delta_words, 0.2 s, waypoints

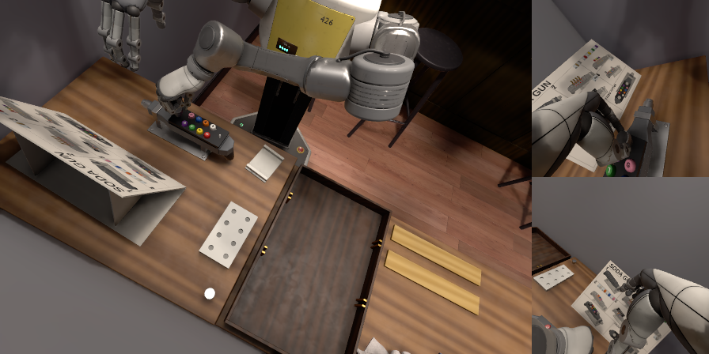R -151 392 449, 0 100 0, -35 0 -94, 104, tips 9 -10 133, 25 112 135, 7 113 135, -11 113 131. L -127 630 488, 0 100 0, 92 0 39, 10, tips 15 -31 134, 17 -67 135, 7 -49 68, -11 -46 60. Base. Camera 766, 17 89 42, 98 -19 0

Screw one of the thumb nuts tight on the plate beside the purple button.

R right 0 tipaway 0 L down 1 near 1 tipaway 0 close 10t505459482i508537481m500500501r500500501 B500500500
